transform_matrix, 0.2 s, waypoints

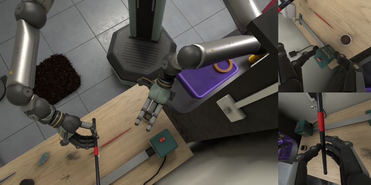R 764 -49 146, 24 75 -62, 72 -56 -40, 7, tips 0 -16 144, 23 9 146, 0 9 146, -23 8 146. L 618 154 147, 65 -14 -75, -71 25 -66, 49, tips 0 34 145, 23 -103 129, 0 -33 147, -23 -103 129. Camera 771 132 1011, -26 -5 -97, -21 98 1
right matrix: 0.651 0.721 0.239 0.764 0.350 -0.564 0.748 -0.049 0.674 -0.403 -0.619 0.146; gripper: 0.007; thumb: 0.000 -0.016 0.144; index: 0.023 0.009 0.146; middle: 0.000 0.009 0.146; ring: -0.023 0.008 0.146
left matrix: -0.278 -0.708 0.649 0.618 -0.959 0.245 -0.143 0.154 -0.058 -0.662 -0.747 0.147; gripper: 0.049; thumb: 0.000 0.034 0.145; index: 0.023 -0.103 0.129; middle: 0.000 -0.033 0.147; ring: -0.023 -0.103 0.129

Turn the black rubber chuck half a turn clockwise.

right matrix: 0.748 0.585 0.313 0.780 0.134 -0.595 0.792 -0.032 0.650 -0.551 -0.524 0.143; gripper: 0.000; thumb: 0.000 0.010 0.131; index: 0.023 -0.007 0.139; middle: 0.000 -0.005 0.139; ring: -0.023 -0.005 0.139
left matrix: -0.137 -0.638 0.758 0.655 -0.964 0.261 0.045 0.152 -0.226 -0.725 -0.651 0.127; gripper: 0.050; index: 0.023 -0.103 0.128; ring: -0.023 -0.103 0.128
